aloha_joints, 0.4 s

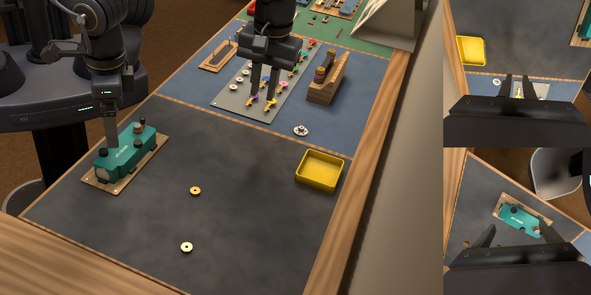R joints -46 45 -8 83 -11 65 148, 432 80 108, 0 0 -100, -97 23 0, 94. L joints 12 19 -2 87 -20 70 -56, 459 375 138, 0 0 -100, -74 -67 0, 23. Torso joints 476. Base. Camera 1118 -32 643, -68 34 -65, 39 92 7
[0.214, 0.330, -0.039, 1.523, -0.346, 1.219, -0.978, 0.21, -0.798, 0.785, -0.142, 1.444, -0.188, 1.143, 2.584, 0.86, 0.476, 0.000, 0.000, 0.000]

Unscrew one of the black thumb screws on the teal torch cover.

[0.214, 0.330, -0.039, 1.523, -0.346, 1.219, -0.978, 0.21, -0.751, 0.809, -0.160, 1.547, -0.198, 1.006, 2.552, 0.25, 0.476, 0.000, 0.000, 0.000]
